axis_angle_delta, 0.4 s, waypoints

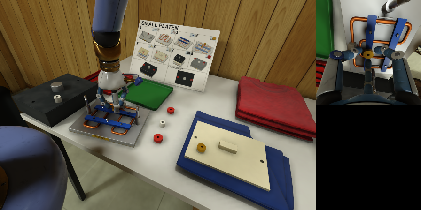R 475 46 53, 0 0 -100, -97 24 -1, 34, tips 0 -25 146, 22 13 147, -21 12 146. Camera 109 -271 416, 74 30 -60, 42 -90 7

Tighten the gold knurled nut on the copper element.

position: 0.0 0.0 -0.3; rotation: 0.00 0.00 1.00 47.4; gripper: 3.4; thumb: 0.0 0.0 0.0; index: 0.0 0.0 0.0; middle: 0.0 0.0 0.0
